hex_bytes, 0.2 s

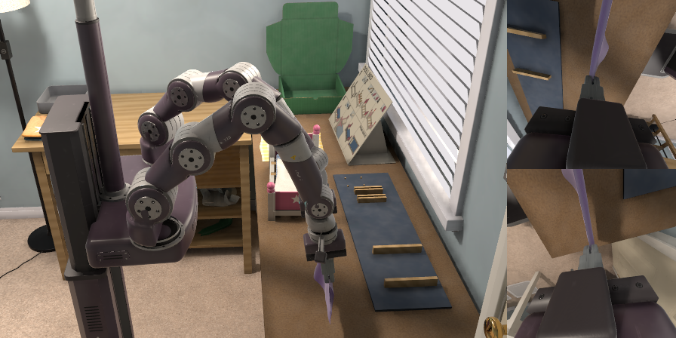R 167 936 1081, 15 99 0, 99 -15 1, 2. L 167 936 1259, 14 99 -1, -99 14 -1, 2. Base. Camera 1876, -1 50 86, 100 2 0

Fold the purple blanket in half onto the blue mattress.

8BB8167317AF7F27FFFCE74A7E97348487F4802FC9800800800
